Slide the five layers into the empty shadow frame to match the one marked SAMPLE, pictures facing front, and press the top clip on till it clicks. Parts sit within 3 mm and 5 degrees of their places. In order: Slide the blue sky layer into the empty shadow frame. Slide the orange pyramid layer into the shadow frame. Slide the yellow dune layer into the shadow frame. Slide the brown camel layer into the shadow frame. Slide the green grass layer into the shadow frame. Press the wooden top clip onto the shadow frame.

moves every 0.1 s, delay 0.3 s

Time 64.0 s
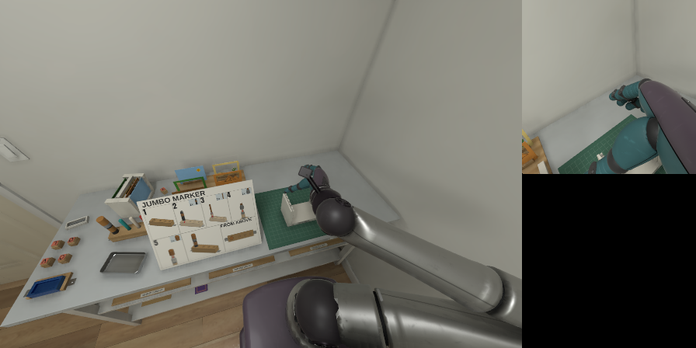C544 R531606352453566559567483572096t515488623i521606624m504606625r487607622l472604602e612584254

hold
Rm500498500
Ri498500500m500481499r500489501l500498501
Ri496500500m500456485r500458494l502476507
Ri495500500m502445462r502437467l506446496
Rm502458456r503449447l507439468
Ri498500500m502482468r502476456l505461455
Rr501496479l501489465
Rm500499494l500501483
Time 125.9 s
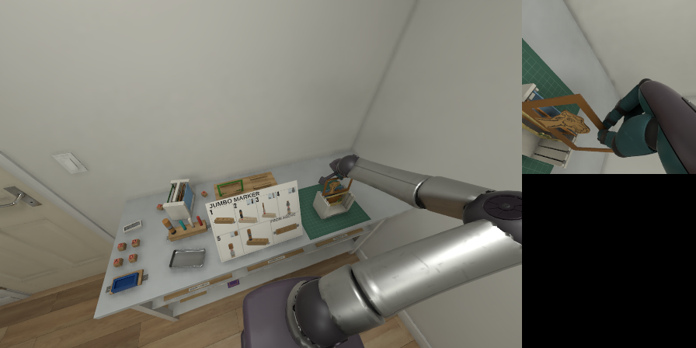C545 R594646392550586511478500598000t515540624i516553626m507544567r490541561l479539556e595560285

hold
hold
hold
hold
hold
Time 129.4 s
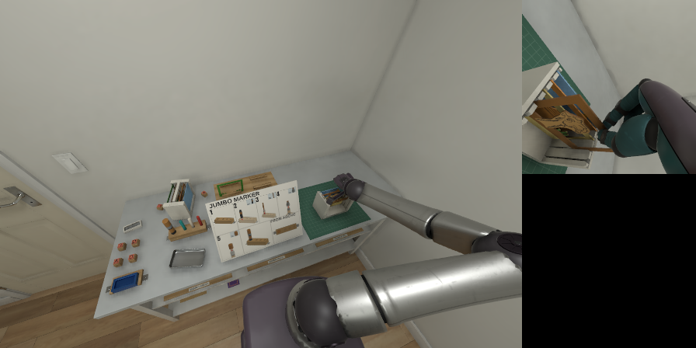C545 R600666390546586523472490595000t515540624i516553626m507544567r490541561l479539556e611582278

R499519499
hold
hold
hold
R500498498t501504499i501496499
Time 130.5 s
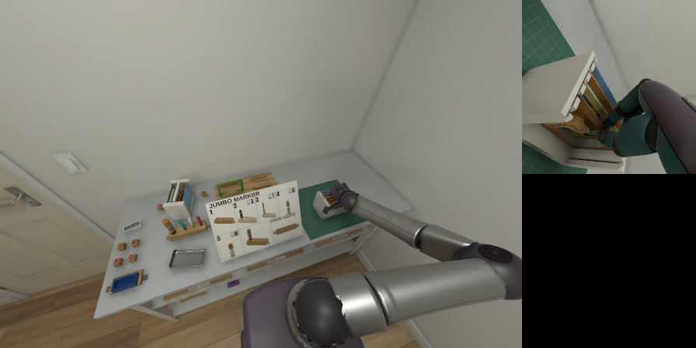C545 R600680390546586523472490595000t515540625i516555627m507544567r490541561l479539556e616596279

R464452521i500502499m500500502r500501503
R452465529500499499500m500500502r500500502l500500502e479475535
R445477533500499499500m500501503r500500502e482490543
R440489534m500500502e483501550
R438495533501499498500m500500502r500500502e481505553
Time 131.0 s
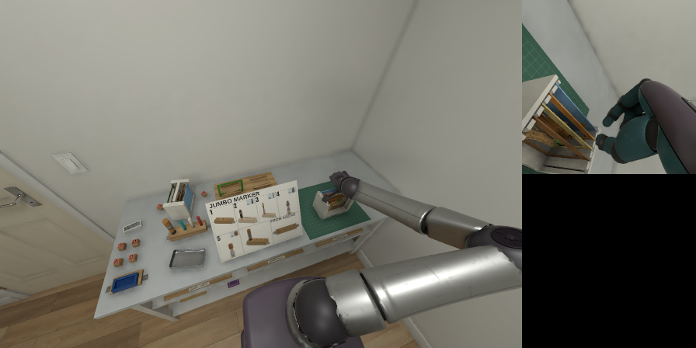C544 R594661393547585524471490595003t515534624i516560625m507544569r490541563l479539558e608578282

R436498531m500500502e478507553
R434499527501499498500r500499501e475508552
R433499522e472508550
R431499518500499499500e469507548
R431499514501499499500e467506545
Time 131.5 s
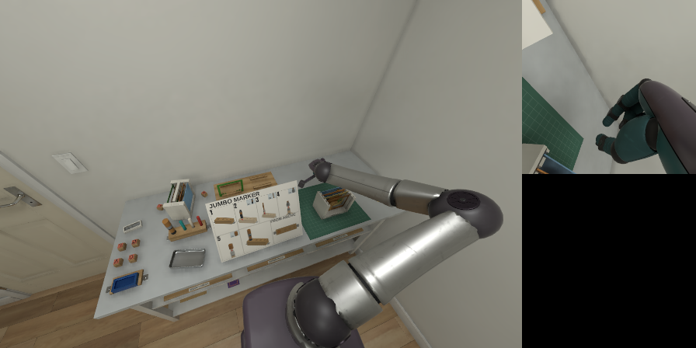C545 R570656407548584524470490595004t515534624i516561625m507544573r490541566l478539559e601577302

R430499510e464506543
R429499506501499499500e461506540
R429499504500499499500e458506538
R429500502500498498500e456507536
R429499502e454507534
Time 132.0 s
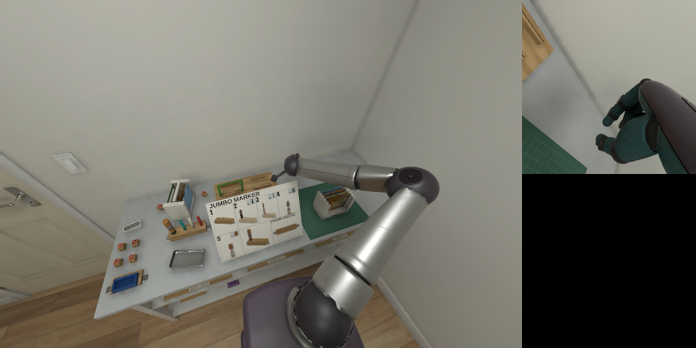C545 R542656415549583525468490594004t515534624i516561625m507544574r490540566l478539559e588580321

R429499501e450509533
R429499502501499499500e448510530
R430500502e446511527
R430500502500499499500e443512524
R430499502500499499500e442513521
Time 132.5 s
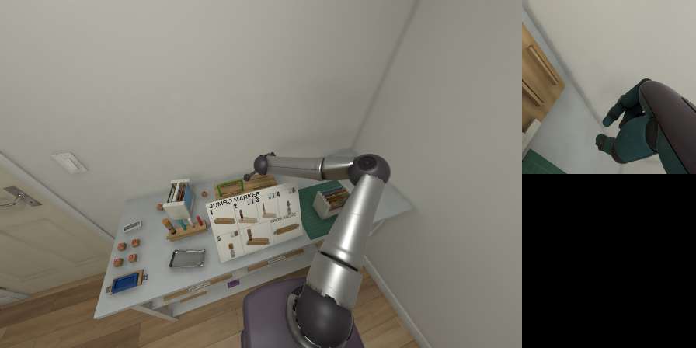C545 R513656417550582526466491594004t515534624i516561625m507544574r490540566l478539559e570582336

R430499501e440515518
R430501501501499499500e439516514
R432505501501499499500e438519511
R436514502501498499500e440525509
R445526501
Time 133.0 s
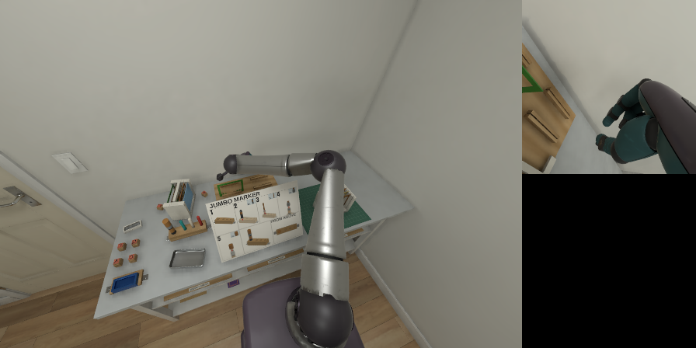C545 R483656419551582526465491593004t515534624i516561625m507544574r490540566l478539559e547587346

R459538501500499499500
R473545500
R486542500
R495533499
R500520499
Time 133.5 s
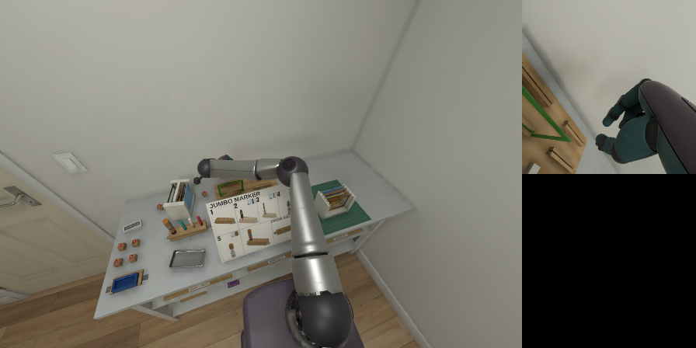C545 R458663420552581527464492593004t515534624i516561625m507544574r490540566l478539559e523597350

hold
hold
hold
hold
hold
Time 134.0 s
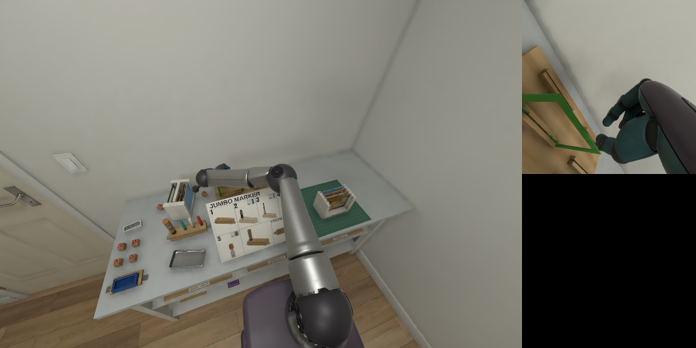C545 R454676420553580527464492593004t515534624i516561625m507544574r490540566l478539559e518604350

hold
R503499499
hold
R503498500
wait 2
R501499499
hold
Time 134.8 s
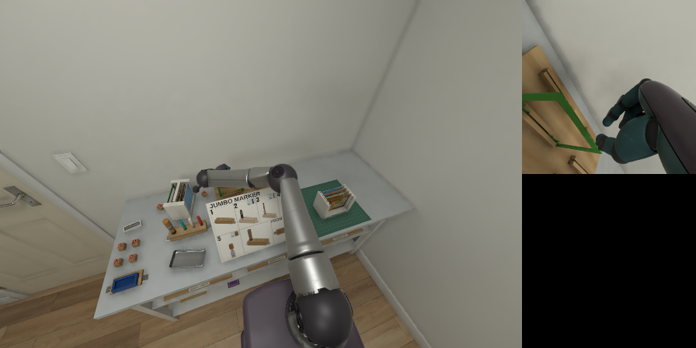C545 R455676420553580528464492593004t515534624i516561625m507544574r490540566l478539559e518604351

R501502499t500498500i500501500
R501508499
R502513499t500499500
R502517499
R502518499
R501517499501499500500e499513501
R501513499
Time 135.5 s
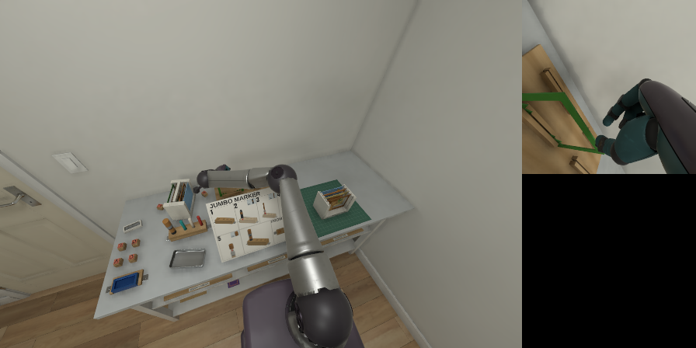C545 R455679420553580528464492593006t515532624i516561625m507544574r490540566l478539559e518605351

hold
hold
hold
hold
Rt500505500i500497500
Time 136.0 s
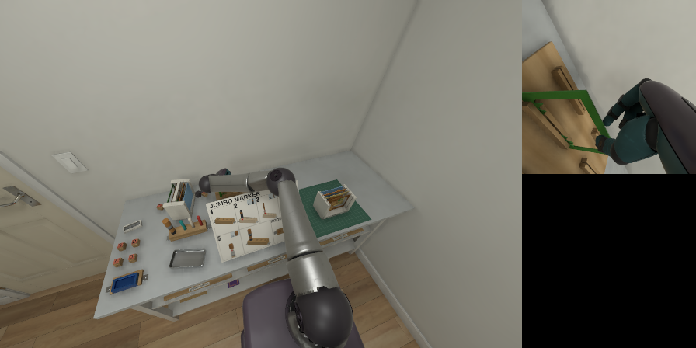C545 R455685420553580528463491592006t515532624i516561625m507544574r490540566l478539559e517609351

hold
Rt500505500i500496500
Rt500505500i500496500
Rt500504500
Rt500505500i501496500
Rt500504500i501496500
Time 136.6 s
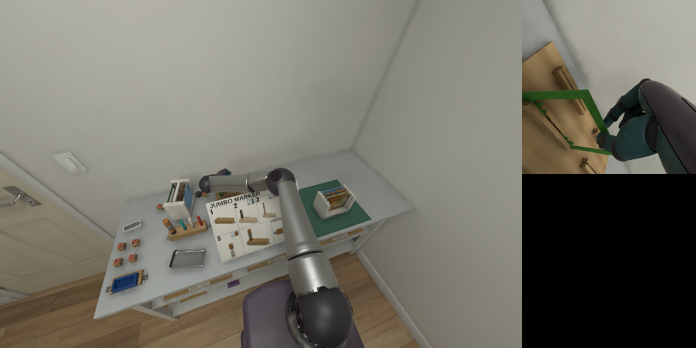C545 R455685420552580529463491592000t515537624i516559625m507544574r490540566l478539559e517609351

Rt500501499i500498500
Rt500505498i500496498r500500499
Rm500500497r500500497l501500498
Rt501507498i501495498
Rm500500497r500500497l501500497
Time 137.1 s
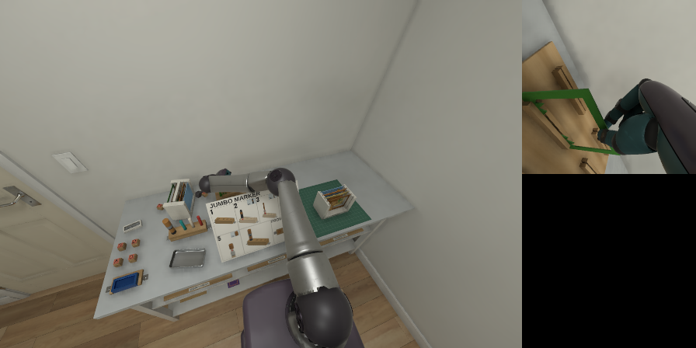C545 R455685420552580529463491592000t515541625i516555626m507544574r490540566l478539559e517609351

Rm500500497r500500497
Rm500500497l500501498
hold
Rt500505499r500501499l500501499
Rm500500499l501499500
Rr500501499l501499500
hold
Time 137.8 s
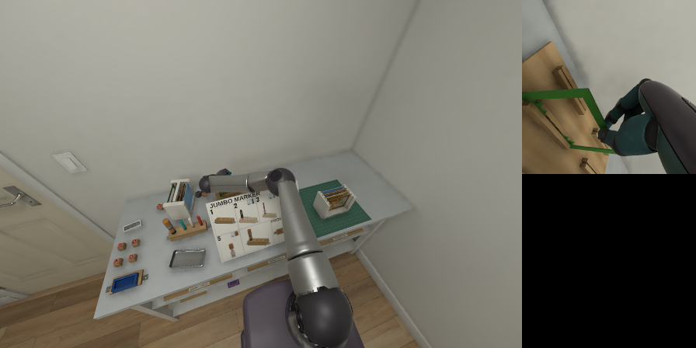C545 R455685420552580529463491592000t515542624i516555625m507544568r490540561l479540555e517609351

Rl501500501
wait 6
R501498501
R500496502
R500486501
R501474500
R502458499
R503446499e509472497
R508437498e515467496
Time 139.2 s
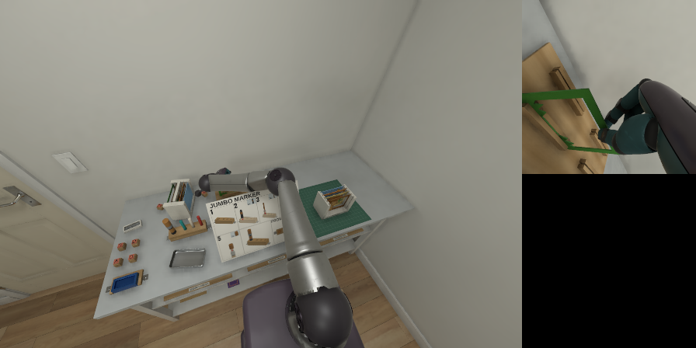C545 R455683420552580529463491592000t515542625i516555625m507544567r490541560l479539556e517609351

R516435496e521465495
R528439495500501500500e531464494
R540446492e540464492
R552458491e549467490
R561470489500501500500e555471488
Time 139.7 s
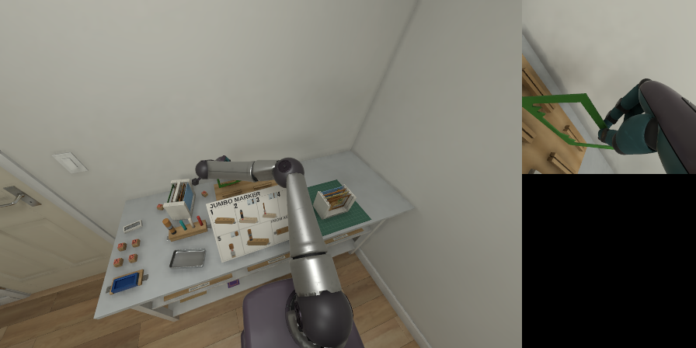C545 R458660420552580529463491592000t515542625i516555625m507544567r490541560l479539556e522597350

R566483488e558476485
R568491488500501500500e558480483
R569497488501501500500e557484480
R570499488501502500500e556485477
R570499488e555487473
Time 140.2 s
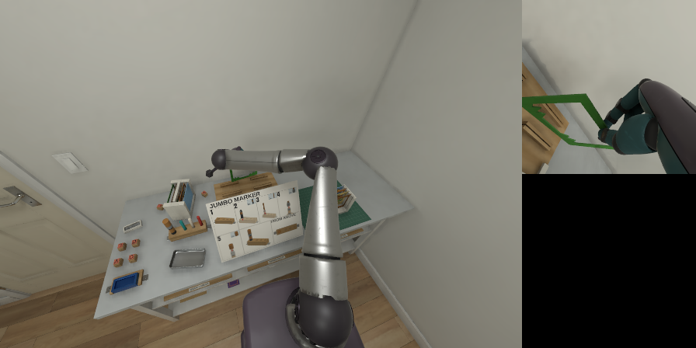C545 R480646416552580529464491593000t515542625i516555625m507544567r490541560l479539556e542583345

R570499487e553488470
R569499487500501500500e551489467
R570500487e549490464
R569500488500501500500e546491462
R569500487500501500500e544492459
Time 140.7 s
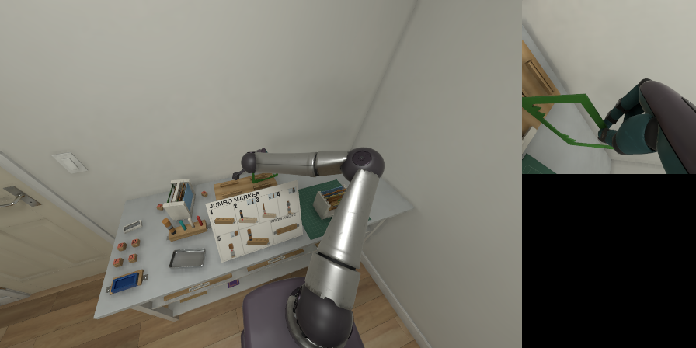C545 R505646412553580529465489593000t515542625i516555625m507544567r490541560l479539556e566577335

R569500486e541493457
R569499485501502500500e539494454
R568499483e536495452
R567500481e533496450
R567500480500501500500e529496449
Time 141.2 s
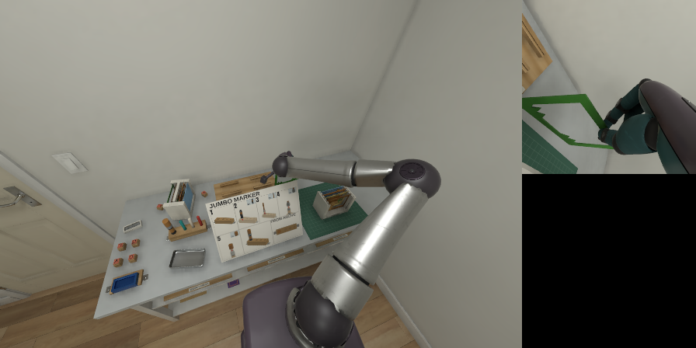C545 R537646407553580528466489593000t515542625i516555625m507544567r490541560l479539556e585573319

R567500478e526496447
R566499477500501500500e522497446
R565499475501501500500e519498445
R565499474e515498446
R564500474501501500500e511498448
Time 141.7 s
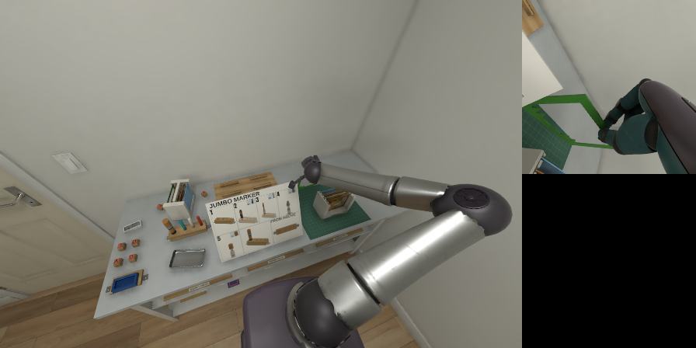C545 R565646399553580528468488594000t515542625i516555625m507544567r490541560l479539556e599571298

R561500474e507497452
R556501476500501500500e504498458
R544502481
R530504487
R516504493
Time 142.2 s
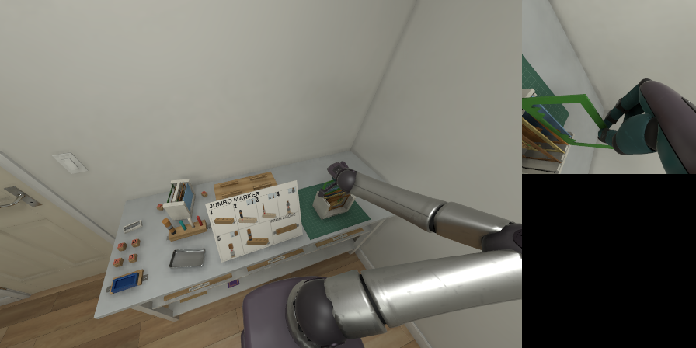C545 R589646390553580528469487594000t515542625i516555625m507544567r490541560l479539556e605570276

R507503497
hold
hold
hold
hold
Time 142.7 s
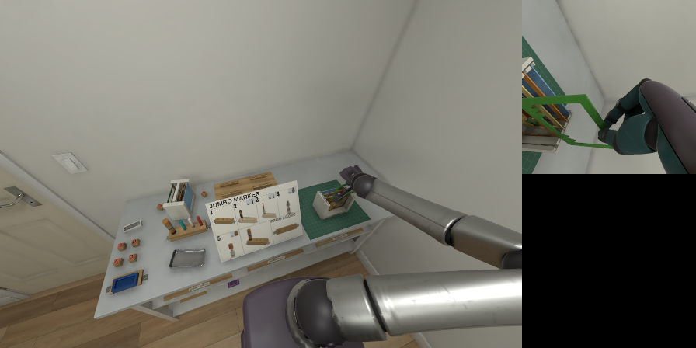C544 R602648385553580528470487594000t515542625i516555625m507544567r490541560l479539556e605570268

hold
R498499499
R497499499
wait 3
R499505500499502500500
R499510501498505500500
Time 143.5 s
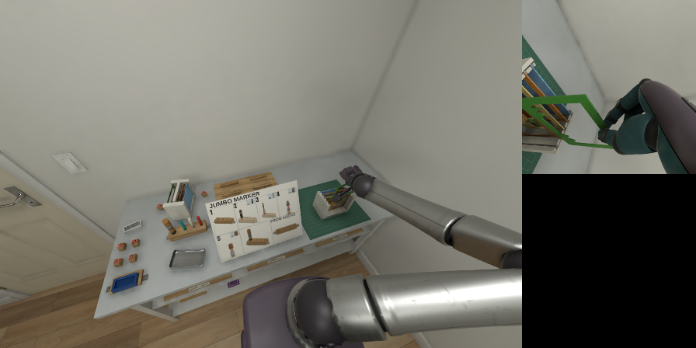C544 R601648385553580528470487594000t515542625i516555625m507544567r490541560l479539556e606570268

R499515501497505499500
R500515501498504499500
R500511500e505509507
Re504507503
hold
hold
